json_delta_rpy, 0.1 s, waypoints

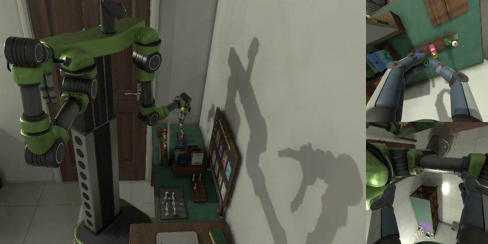R 188 -404 1668, -23 36 -90, 56 -71 -43, 126, tips 0 -75 146, 12 74 147, -12 74 147. L 94 640 925, -8 -7 -99, -22 97 -5, 6, tips 0 13 145, 12 -10 146, -12 -11 146. Base. Camera 1021 -940 2165, -42 71 -56, 83 55 9

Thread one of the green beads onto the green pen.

{"right": {"position": {"x": -0.4, "y": 0.8, "z": 0.2}, "rotation": {"roll": -0.3, "pitch": 0.1, "yaw": 0.2}}, "left": {"position": {"x": -44.9, "y": 65.7, "z": -11.2}, "rotation": {"roll": 3.9, "pitch": -4.7, "yaw": 6.0}, "grip": 0.02, "thumb": {"thumb_x": 0.0, "thumb_y": -1.8, "thumb_z": -0.6}, "index": {"index_x": 0.0, "index_y": 1.2, "index_z": -0.5}, "middle": {"middle_x": 0.0, "middle_y": 0.7, "middle_z": -0.5}}, "base": {"forward": 0.0, "left": -0.1, "turn_left": 0.0}}
